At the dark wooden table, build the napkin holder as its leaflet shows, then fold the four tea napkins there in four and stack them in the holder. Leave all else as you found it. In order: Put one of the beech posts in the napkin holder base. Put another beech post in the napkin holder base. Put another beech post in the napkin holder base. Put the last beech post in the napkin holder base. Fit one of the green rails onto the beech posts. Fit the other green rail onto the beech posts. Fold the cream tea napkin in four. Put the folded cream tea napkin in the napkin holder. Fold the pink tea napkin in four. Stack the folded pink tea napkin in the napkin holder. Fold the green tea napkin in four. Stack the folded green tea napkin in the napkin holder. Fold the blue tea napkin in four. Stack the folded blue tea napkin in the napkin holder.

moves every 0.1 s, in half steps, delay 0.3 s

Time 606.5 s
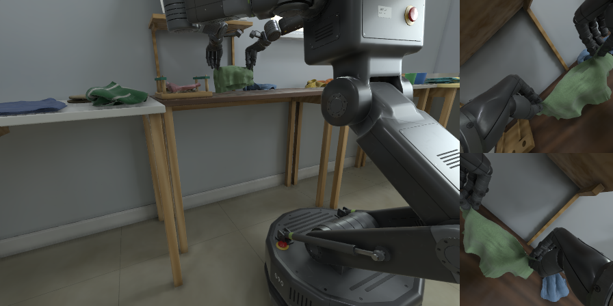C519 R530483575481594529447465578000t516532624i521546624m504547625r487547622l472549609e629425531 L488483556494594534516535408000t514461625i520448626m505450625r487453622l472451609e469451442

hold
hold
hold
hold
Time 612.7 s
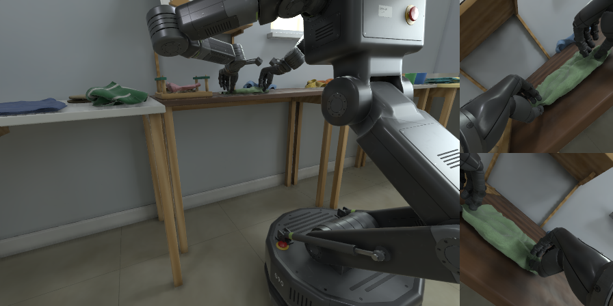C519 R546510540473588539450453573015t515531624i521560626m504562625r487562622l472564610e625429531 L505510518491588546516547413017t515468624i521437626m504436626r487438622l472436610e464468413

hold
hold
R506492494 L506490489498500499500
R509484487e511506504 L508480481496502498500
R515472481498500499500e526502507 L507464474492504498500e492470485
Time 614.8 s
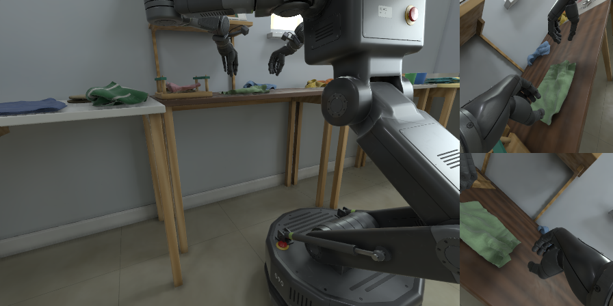C519 R563492548484596522442473577023t515528624i521566625m504566625r488566621l473568610e654417529 L508492519505598518467518407023t515472624i521434625m504434625r487434622l473432610e462450417

R521488520496498495500e523506496 L505490512493518501500
R512492511e514506499
Re504504500
hold
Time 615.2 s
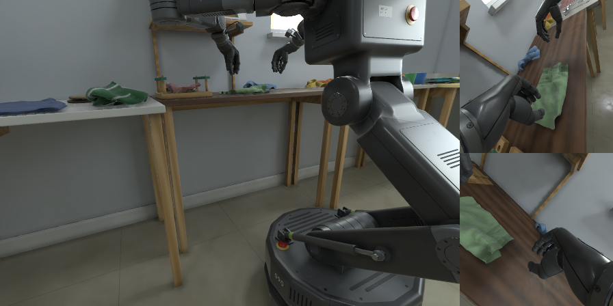C519 R568490554486597517440478577023t515528624i521566625m504566625r488566621l473568610e663417528 L509490522506599510452511413023t515472624i521434625m504434625r487434622l473432610e463449424

hold
hold
hold
hold
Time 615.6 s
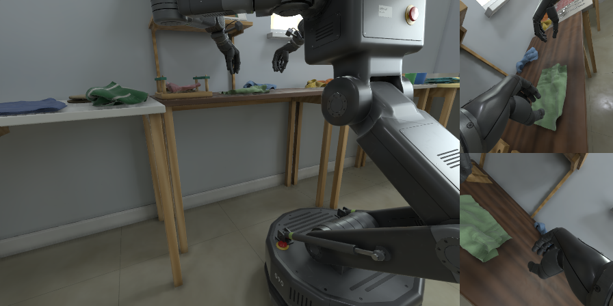C519 R569489555487598517439478577023t515528624i521566625m504566625r488566621l473568610e665418527 L509490522506599509450511414023t515472624i521434625m504434625r487434622l473432610e463449426

R501500498
hold
R501500498
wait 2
Rt504502500i500505501m500501500
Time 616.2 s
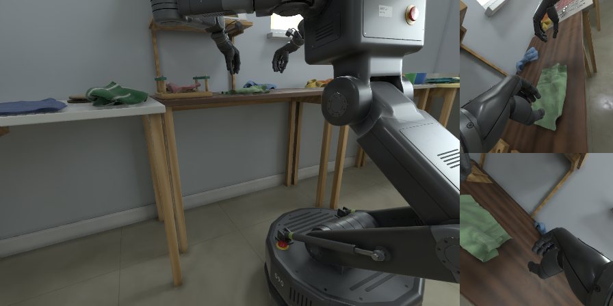C519 R569489555487598517440479577023t515528624i521566625m504566625r488566621l473568610e664418527 L509490522506599509450511414023t515472624i521434625m504434625r487434622l473432610e463449426

Rt528514497i501523501m500513504r500506502l499501500
Rt546533485i504553491m500538505r498528503l496511499
Rt544549469i505563477m500564492r496556493l493524496
Rt518556458i504547476m501569474r496565478l490540485
Rt495545465i502522484r497544478l491538481
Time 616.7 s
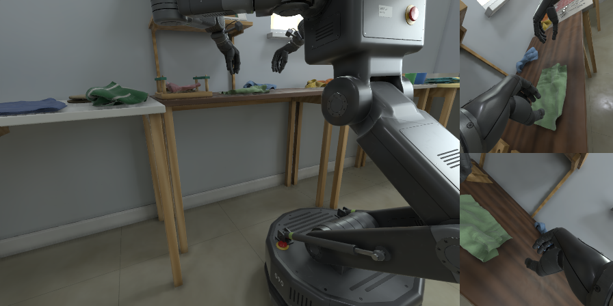C519 R569489555487598517440479577028t534535624i522582627m504575628r487570623l472569610e664419528 L509490522506599509450511414023t515472624i521434625m504434625r487434622l473432610e463449426

Rt488526478i500506494r499518486l496524485
Rt493508494i499498502m500503496
Rt499494505i493477517m499480514r500495504l500501499
Rt495479513i490445526m499428518r502451518l502478512
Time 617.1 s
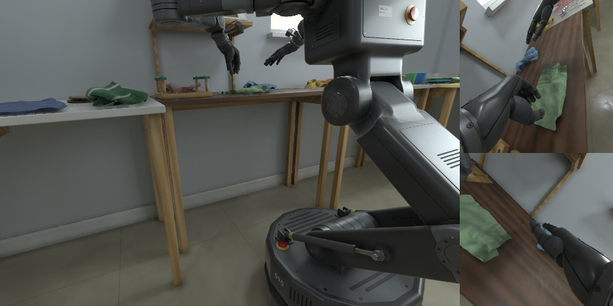C519 R569489555487598517439479577031t563598578i526639602m505650606r483639604l461614594e664419528 L509490522506599509450511414023t515472624i521434625m504434625r487434622l473432610e463449426

Rt484466512i493424519m501401484r506410497l509442510
Rt471457502i498434504m503423455r507414458l515426480
Rt472463494i501463497m502468456r504454451l512448458
Rt481477494i501488497r502490471l509481466
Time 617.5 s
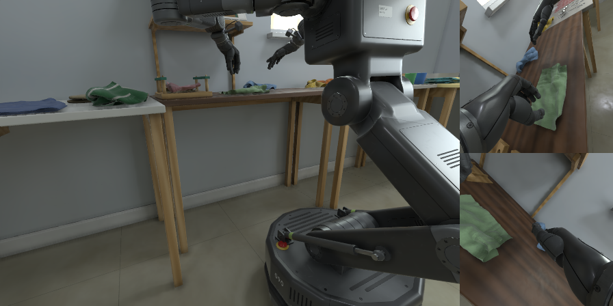C519 R569489555487598517439479577000t555589586i517600625m503599625r484607619l463604599e664419528 L509490522506599509450511414023t515472624i521434625m504434625r487434622l473432610e463449426

Rt491490498i500498500m500499493r501499492l503498486
Rt493496497r500500494l501500495
R499500497500498500500l500501496 L506498501499498502500t500506500i500495500m500495500r500494500l500494500
R496504495501492503500t498499497 L513500505499494502500t500507500i500493500m500493500r500493500l500493500
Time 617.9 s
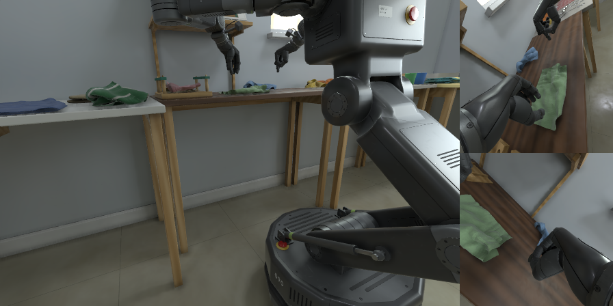C519 R569489555487598517439479577000t527546585i517549625m506544577r490540571l477538564e664419528 L509490522506599509450511414023t515472624i521434625m504434625r487434622l473432610e463449426

R491508491503486504500i500499500l500500499 L526500512497488501500r500494500
R488512489504480505500 L535502519496480503500
R484514487504474505500i500500501 L542502523496474503500
R483518486504472505500 L544504524496474503500e515484547
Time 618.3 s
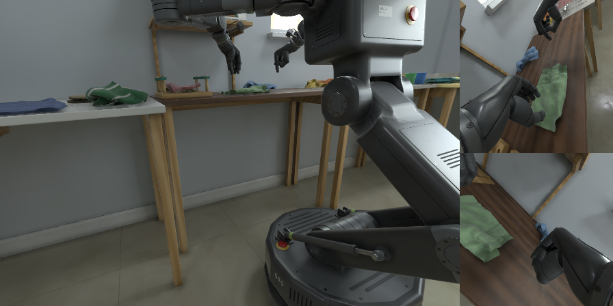C519 R568490554486598517437478575000t522544581i517548624m506544574r490540566l478539560e664419528 L510490523505600509452510413034t515478624i521429625m504429625r487428622l472426610e463449427

R483518486503472506500e510536510 L542506523495472502500
R483518486505472507500e511542508 L542506523494474503500
R483518486505474507500e513546509 L543508521494474503500
R483520486505474507500e507544508 L545510522496474503500
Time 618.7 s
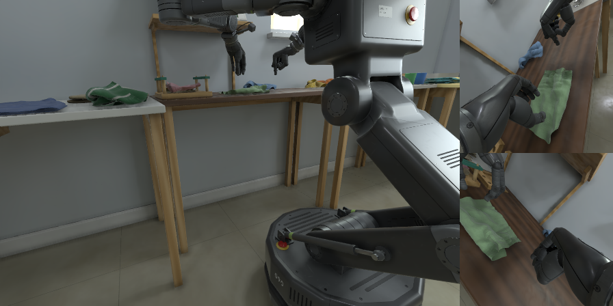C519 R564493552480597517427474563000t521544580i517547624m506544574r490540566l478539560e666422529 L518492527503600506466507406037t515479624i521427625m504427625r487426622l472425610e465447434

R480526487503474506500e504546509 L544518519497476501500
R478532490503472506500e500544509 L544522519497476501500
R475538487503472506500e494550511 L545528518497478501500
R474538488503472506500e493552510 L544528519497478501500
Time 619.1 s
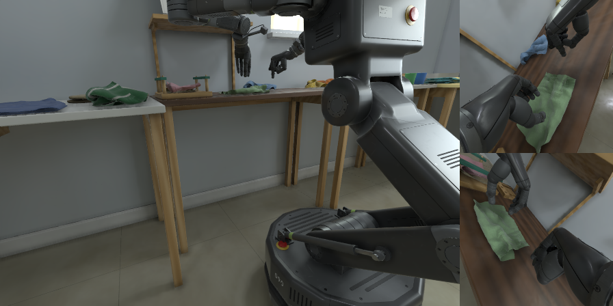C519 R561497549473595515418469549000t521544580i517547624m506544574r490540566l478539560e668430530 L525494532500600503483503402037t515479624i521427625m504427625r487426622l472425610e470445444

R478532490503476506500 L541524518497480501500
R484526491503480506500 L532518513497484501500
R490518493502486505500 L522512505498490499500
L511504501500494500500
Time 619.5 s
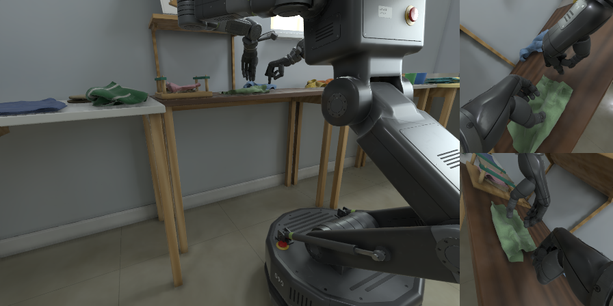C519 R556504547467594512412465532000t521544580i517547624m506544574r490540566l478539560e667439532 L534499536500600501497501400037t515479624i521427625m504427625r487426622l472425610e475446454

L503500499
hold
hold
hold
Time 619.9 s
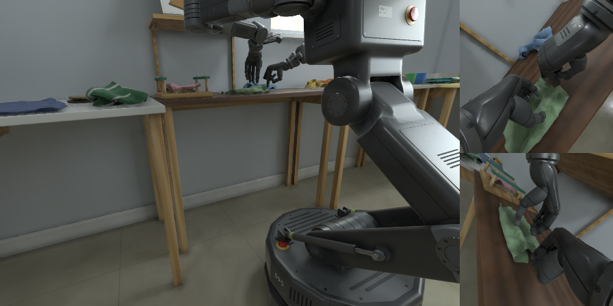C519 R554508547464593510411462525000t521544580i517547624m506544574r490540566l478539560e666443533 L538501537500600500504500400037t515479624i521427625m504427625r487426622l472425610e479448459

hold
R498496499 L499498497
hold
L499498497
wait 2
R499500497
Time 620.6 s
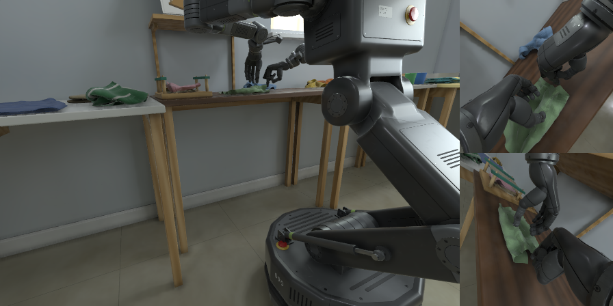C519 R554507547464593510411463525000t521544580i517547624m506544574r490540566l478539560e666443533 L537501537500600500504500400037t515479624i521427625m504427625r487426622l472425610e479448459

R497504496
R497510496
R497514496
R496514495e502528501
R494514494
R496510495
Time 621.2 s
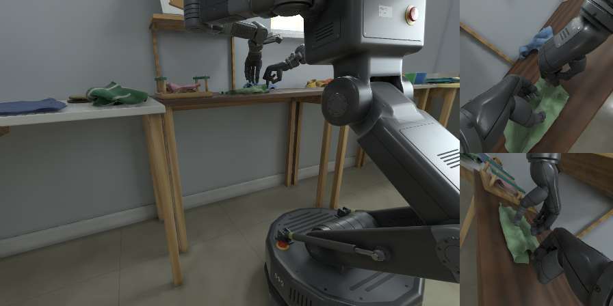C519 R553508546464593510411462525000t521544580i517547624m506544574r490540566l478539560e665444533 L537501537500600500504500400037t515479624i521427625m504427625r487426622l472425610e479448459

R496506495
R497502496
hold
hold
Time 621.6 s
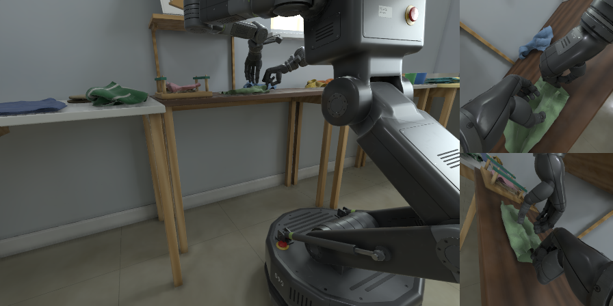C519 R552511546464593510411463525000t521544580i517547624m506544574r490540566l478539560e665449533 L537502537500600500504500400037t515479624i521427625m504427625r487426622l472425610e479448459

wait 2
R501500498
R501502498
R501504498
R499504497
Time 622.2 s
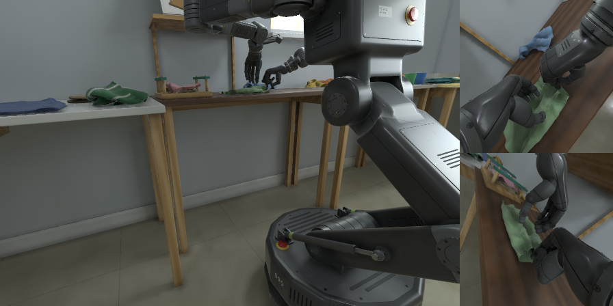C519 R552512546464593510411463525000t521544580i517547624m506544574r490540566l478539560e665450533 L537501537500600500504500400037t515479624i521427625m504427625r487426622l472425610e479448459

R499504497
R498502499
R500502500
R501502498
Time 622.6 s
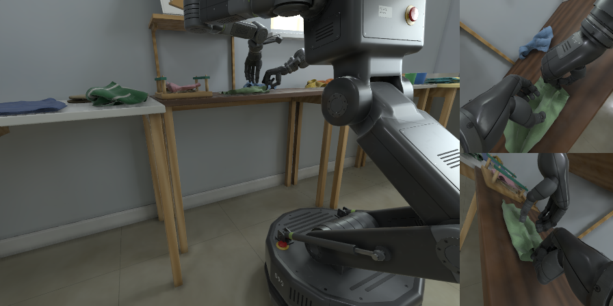C519 R552513546464593510411463525000t521544580i517547624m506544574r490540566l478539560e665450533 L537501537500600500504500400037t515479624i521427625m504427625r487426622l472425610e479448459

R501504498
R501502498
hold
hold
